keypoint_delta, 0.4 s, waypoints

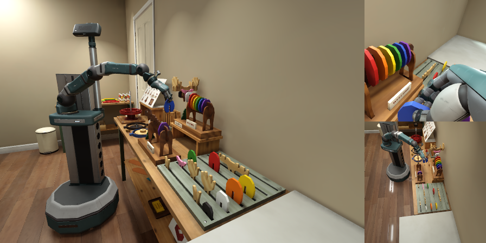R -76 155 1076, 38 87 32, 62 1 -78, 4, tips 15 35 124, 24 54 125, 6 54 125. Base. Camera 1254, 1 26 97, 100 -3 0

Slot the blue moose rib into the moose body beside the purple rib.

R468509386515501484505501488t502511497i500495498m500494497 B500500500
